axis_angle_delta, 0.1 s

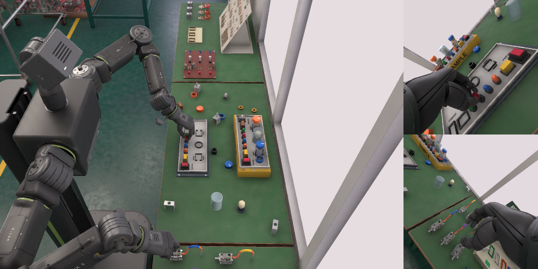R 389 -366 191, 0 0 -100, 97 25 0, 28, tips 12 19 104, 20 59 106, 5 60 105, -8 34 55, -18 33 50. L 430 190 44, 0 0 -100, -98 18 0, 2, tips 13 -30 104, 21 -48 106, 5 -41 104, -8 -36 47, -18 -35 43. Base. Camera 494 -762 1090, 0 68 -74, 100 1 1

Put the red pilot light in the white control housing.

right position: 0.0 0.0 0.0; gripper: 2.9; thumb: 0.0 0.0 0.0; index: 0.0 0.0 0.0; middle: 0.0 0.0 0.0; ring: 0.0 0.0 0.0; little: 0.0 0.0 0.0
left position: -0.1 0.0 -1.0; gripper: 0.0; thumb: 0.1 -0.7 -0.2; index: -0.3 1.1 -0.4; middle: 0.0 -0.3 0.2; ring: 0.0 0.0 0.0; little: 0.0 0.0 0.0
base: 0.0 0.0 0.0
